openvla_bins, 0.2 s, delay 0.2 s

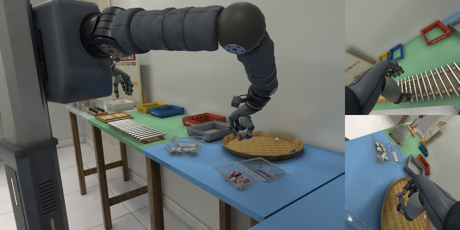R 239 82 919, 18 94 29, -51 -16 85, 1, tips 18 34 106, 19 56 107, 7 45 64, -10 41 57, -22 41 52. L -235 -103 1291, 5 98 21, -65 20 -73, 60, tips 15 -10 124, 21 -84 125, 4 -84 125, -12 -85 122, -27 -87 109. Camera 352, -5 -97 -22

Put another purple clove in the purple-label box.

111 137 95 125 139 137 0 128 128 128 128 128 128 128 128 128 128 128 128 128 128 128 128 128 128 128 128 128 158 128 128 128 128 128 128 128 128 128 128 128 128 128 128 128
